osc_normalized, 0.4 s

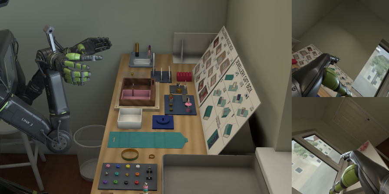R 409 -359 437, 93 -36 8, -36 -93 8, 96, tips 15 -12 123, 21 106 124, 4 106 125, -13 107 122, -28 104 102. L 440 108 310, 52 -85 11, -75 -52 -41, 96, tips 15 12 123, 21 -106 124, 4 -106 125, -13 -107 122, -28 -104 102. Base. Camera 388 -1470 900, 14 87 -46, 99 -16 0

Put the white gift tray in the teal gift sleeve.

[0.013, -0.011, -0.007, 0.000, 0.000, 0.000, -1.00, 0.000, 0.000, 0.000, 0.000, 0.000, 0.000, 0.000, 0.000, 0.000, 0.000, 0.000, 0.000, 0.000, 0.000, 0.000, 0.011, -0.009, -0.003, 0.000, 0.000, 0.000, -1.00, 0.000, 0.000, 0.000, 0.000, 0.000, 0.000, 0.000, 0.000, 0.000, 0.000, 0.000, 0.000, 0.000, 0.000, 0.000, 0.428, -0.255, -0.315]
